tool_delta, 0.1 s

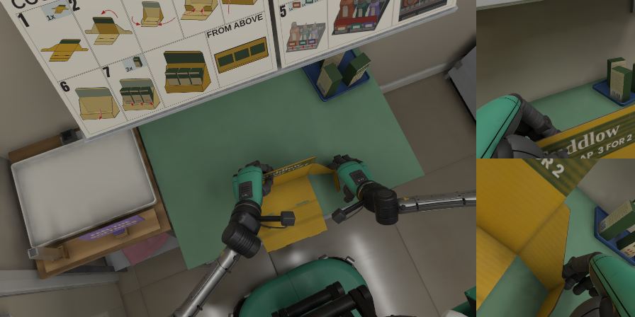R 280 1100 227, 0 100 1, -35 -1 94, 81, tips 15 -1 124, 21 95 125, 4 95 125, -12 95 121, -28 96 106. L 76 971 219, 44 83 33, 28 22 -93, 0, tips 16 -42 123, 21 -53 126, 3 -51 124, -12 -49 121, -28 -50 109. Base. Camera 1134, 0 97 26, 100 0 0

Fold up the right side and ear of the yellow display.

R517472499499500500499t500500500i499498500r500500500l500500501 L495502508499499499500t500467482i497527485m501506497r501509496l500500500
